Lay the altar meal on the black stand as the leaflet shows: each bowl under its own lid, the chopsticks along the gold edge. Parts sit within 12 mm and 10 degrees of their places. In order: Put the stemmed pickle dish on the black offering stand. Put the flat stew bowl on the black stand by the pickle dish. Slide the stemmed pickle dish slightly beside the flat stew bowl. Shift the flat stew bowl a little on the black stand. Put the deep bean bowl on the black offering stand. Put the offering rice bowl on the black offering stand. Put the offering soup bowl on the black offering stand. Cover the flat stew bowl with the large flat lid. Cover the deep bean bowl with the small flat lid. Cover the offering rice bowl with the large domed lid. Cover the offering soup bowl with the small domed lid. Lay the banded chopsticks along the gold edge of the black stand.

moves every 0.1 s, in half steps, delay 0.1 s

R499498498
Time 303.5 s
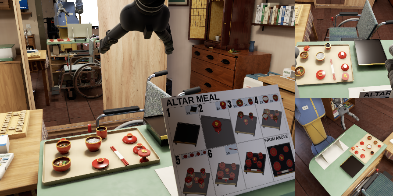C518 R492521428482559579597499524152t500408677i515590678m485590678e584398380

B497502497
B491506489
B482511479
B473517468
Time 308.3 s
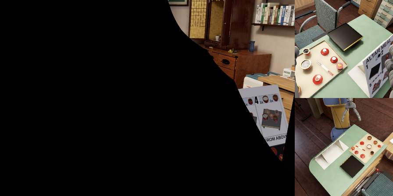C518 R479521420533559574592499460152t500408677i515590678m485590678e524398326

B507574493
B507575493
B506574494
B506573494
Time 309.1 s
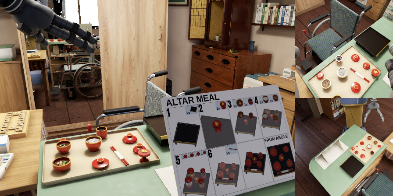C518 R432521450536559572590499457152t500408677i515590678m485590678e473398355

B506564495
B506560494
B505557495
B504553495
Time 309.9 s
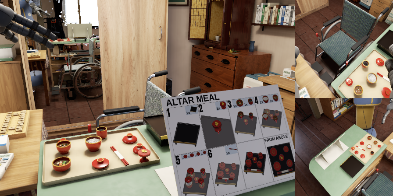C518 R397521474538559571589498454152t500408677i515590678m485590678e436398377

B503530498
B502525498
B502520498
B501514498
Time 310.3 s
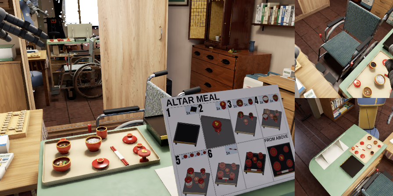C518 R389521480538559571588498453152t500408677i515590678m485590678e427398383

B501508499
hold
hold
hold
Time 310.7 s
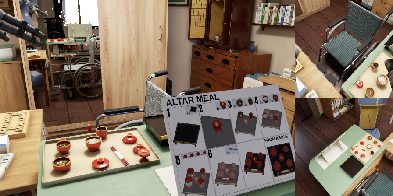C518 R388521481538559571588499453152t500408677i515590678m485590678e426398384

hold
hold
R513510494498502501500t500501500i500499500m500499500
R533522486t500510500i500490500m500490500
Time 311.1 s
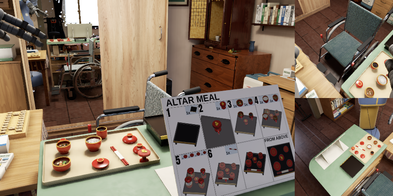C518 R389522480539559571588499453152t500408677i515590678m485590678e427398384

R554534477497504503500t500512500i500488500m500488500
R567542472495506506500t500511499i500489499m500489499
R576550469493506506500t500508499i500490499m500490499e571522499
R582554467493508506500t500507500i500489500m500489500e575526498
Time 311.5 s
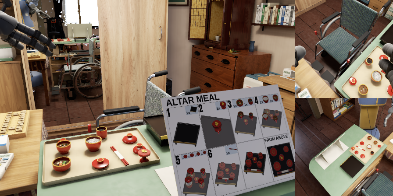C518 R404531475539563567587500450131t500422676i515576678m485576678e439401384

R582556467492510507500t500506500i500488500m500488500e579530497
R582556467490510507500t500506500i500488500m500488500e582532494
R584554466490510507500t500507500i500488500m500488500e585534491
R582554467490510507500t500508500i500488500m500488500e586538489
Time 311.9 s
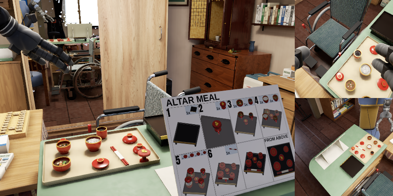C518 R423544469540569560583501444109t500430677i515561678m485561678e456408383

R582556467490510509500t500508500i500488500m500488500e587540484
R582556469490512509500t500509500i500488500m500488500
R582556469490512509500t500509500i500488500m500488500
R582556469490510507500t500510500i500488500m500488500
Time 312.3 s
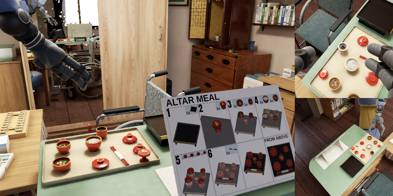C518 R442557462540576552578502437085t500440677i515547678m485547678e474416379

R584556466488510508500t500510500i500495500m500495500e583546471
R582556467488512510500t500510500i500495500m500495500e578544468
R580556467490512509500t500511500i500497500m500497500e578548466
R581558469492510507500t500511500e575550465
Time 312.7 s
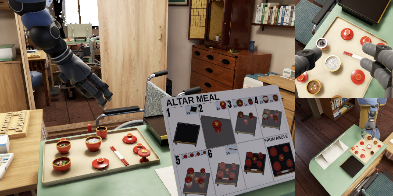C518 R461570455538582542572502431066t500452677i515540678m485540678e491425373

R582558469492510507500t500505499i500495499m500495499e573552463
R581558469492510509500t500502500i500499500m500499500e575558458
R578560468492508509500t500504500i500497500m500497500e597590448
R577560471492508507500t500511498i500493499m500493499e614626436
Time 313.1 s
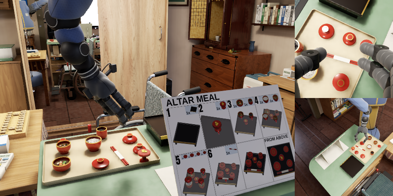C518 R479584449536587534567501426057t500458676i515537678m485537678e508439364

R575562471493508504500t500502500i500499500m500499500e613646430
R568558475495506504500i500503500m500503500e589636435
R549550481497504503500i500505501m500505501e555594454
R528538487498504501500
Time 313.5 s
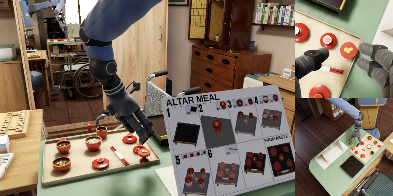C518 R494597444533590528564500423053t500461676i515537678m485537678e527464351

R509518495
R499504498500500500500
hold
hold
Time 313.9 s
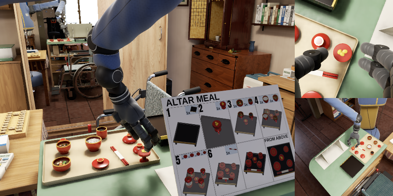C518 R496600443534590527563500422055t500461676i515538678m485538678e528467351

hold
hold
R494496500
R494494500
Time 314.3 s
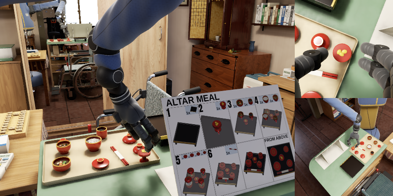C518 R495600443534590527563500422055t500461676i515538678m485538678e528466351

R494494500
hold
hold
R498500501
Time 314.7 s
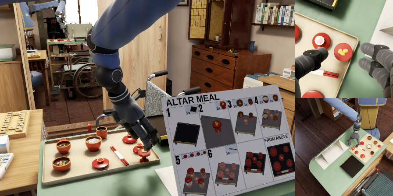C518 R495600443534590527563500422055t500461676i515538678m485538678e528466351

R501514504
R502530506e509544503
R502542506e516568499
R501544502e513562500
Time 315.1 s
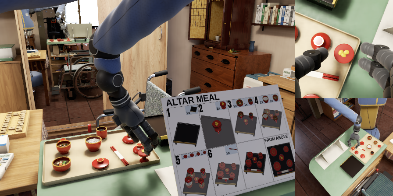C518 R496606444534590527563500422055t500461676i515538678m485538678e529474352

R500536500
R498526499
R496512499
hold
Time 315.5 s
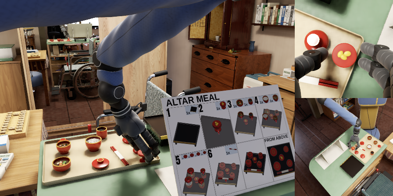C518 R496613444534590527563500422055t500461676i515538678m485538678e530479353

hold
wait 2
Rt500504500i500495500m500495500
Rt500505500
Ri500495500m500495500
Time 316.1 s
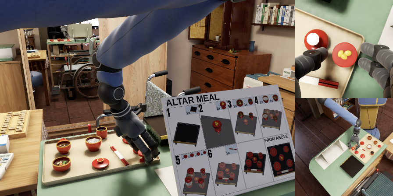C518 R496613444534590527563500422052t500462676i515536678m485536678e530479353

Rt500505500i500495500m500495500
Rt500505500i500495500m500495500
Rt500505500i500495500m500495500
Rt500505500i500495500m500495500
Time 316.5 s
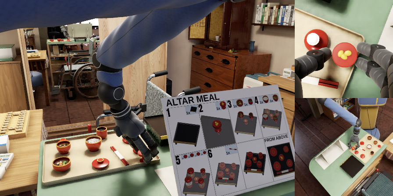C518 R496613444534590527563500422040t500468676i515530678m485530678e530479353

Rt500501500i500499500m500499500
Rt500503499i500497499m500497499
Rt500506498i500494498m500495498
R498494501t500507498i500493498m500494498
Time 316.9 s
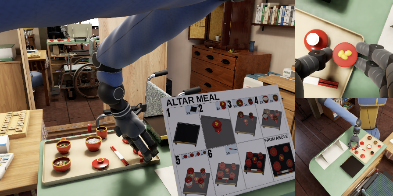C518 R496613444534590527563500422037t500470677i515530678m485530678e530479353

R498478501t500507498i500492498m500493498
R499458502
R504440513t500507498
R514430531499498498500i500492498m500497500
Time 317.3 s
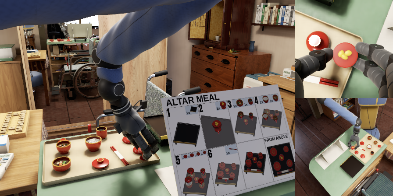C518 R496607445534590527563500422034t500471676i515529678m485526677e530475351

R527440555499494498500m500498500e494474502
R540454576502492499500e492484509
R545470587502492499500e491496517
R548482588501490498500e489506524
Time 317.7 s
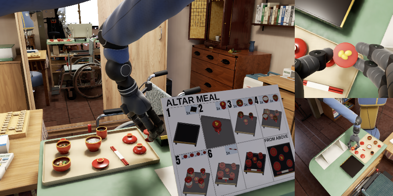C518 R503596458533590529566500425034t500471676i515529678m485526678e528471353

R546490591501488498500e488514529
R548494590503488497500e486516531
R548496590503490497500e484518536
R546498589504490499500e481522541
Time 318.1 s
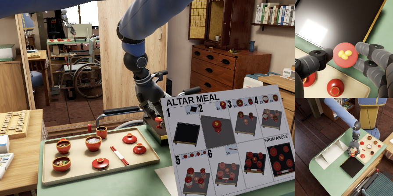C518 R514594478531589532572499431034t500471676i515529678m485526678e524472361

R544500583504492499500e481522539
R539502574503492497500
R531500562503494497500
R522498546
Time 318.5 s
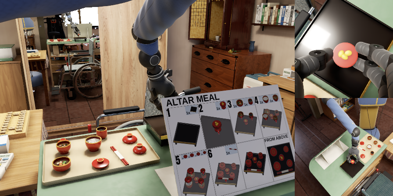C518 R523595496530589534576499435034t500471676i515529678m485526678e519476370

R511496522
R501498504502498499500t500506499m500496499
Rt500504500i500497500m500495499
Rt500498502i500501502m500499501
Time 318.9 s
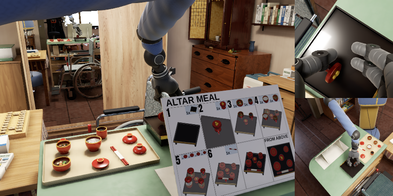C518 R525595500530589535577500436022t500478674i515522676m485523677e518477371

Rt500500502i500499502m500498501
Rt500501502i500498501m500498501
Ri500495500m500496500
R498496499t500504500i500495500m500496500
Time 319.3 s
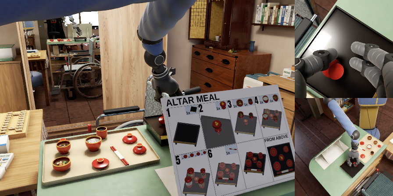C518 R525595500530589536577500436020t500478677i515520678m485520678e518477371

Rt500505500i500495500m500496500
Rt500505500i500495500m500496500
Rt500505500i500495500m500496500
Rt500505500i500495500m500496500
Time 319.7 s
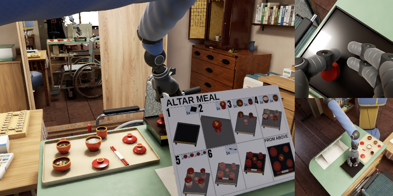C518 R525595500530589536577500436009t500484677i515515678m485516678e518477371

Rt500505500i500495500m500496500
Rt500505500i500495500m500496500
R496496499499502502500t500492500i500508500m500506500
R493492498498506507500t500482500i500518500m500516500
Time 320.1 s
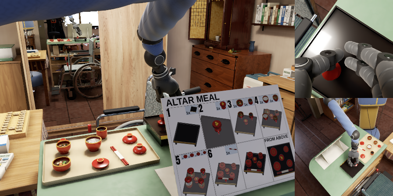C518 R525595500529589535577500436000t500489677i515509678m485512678e518477371

R491490498495512512500t500478500i500519500m500520500
R491488497493516517500i500516500
R489488499492520521500
R491486498490524524500
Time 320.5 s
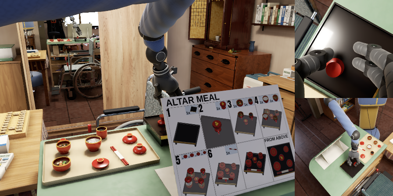C518 R524594500523593529570505429039t500468677i515529678m485530678e517478373

R491486497489526526500
R489486499489526526500
R491488497489524526500
R491490497490524528500
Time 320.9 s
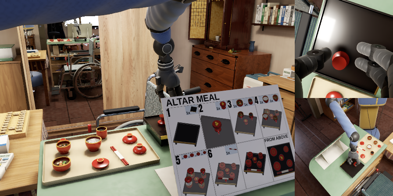C518 R522592499509598519553511416043t500467677i515532678m485532678e514480377

R491488498490526528500
R491488498489526526500
R491490497489526526500
R489490497489524526500e468518539
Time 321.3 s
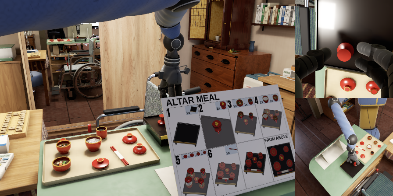C518 R520590499491599511534514407043t500467677i515532678m485532678e510485382

R488490495489524526500e463510543
R488490495491524526500e465506538
R488490495492520523500e467508535
R490492495493516517500e470512532
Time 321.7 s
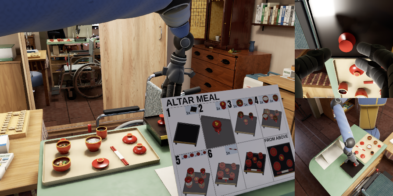C518 R518589498474596507514511402043t500467677i515532678m485532678e505484387

R491494497495510512500e476510526
Re483512520
hold
hold
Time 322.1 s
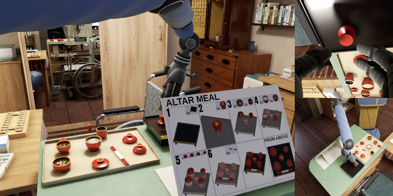C518 R516588498467594506507509401043t500467677i515532678m485532678e504485389

hold
R497498497500502500500
hold
R497502497498504501500
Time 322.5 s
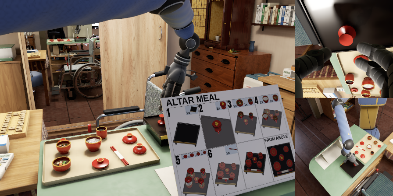C518 R517588498467594507506509401043t500467677i515532678m485532678e504485389

R497506497497508503500
R497510497498512507500
R499512498498514507500
R501514496496518507500e491522511
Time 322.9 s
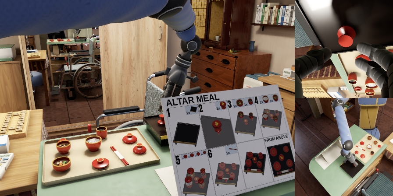C518 R517591498464593507498507400043t500467677i515532678m485532678e504488389

R498512499497520509500e492522509
R498510499497520509500e494524508
R497512497497520509500e493534506
R497512497497518509500e495534510
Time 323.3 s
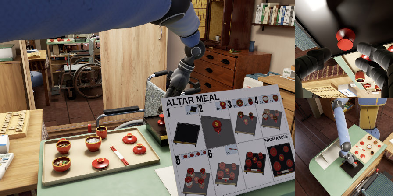C518 R517594498459591510483503402043t500467677i515532678m485532678e505491388

R499512496497516509500
R497514497498514507500
R495518497499510504500
R496520495
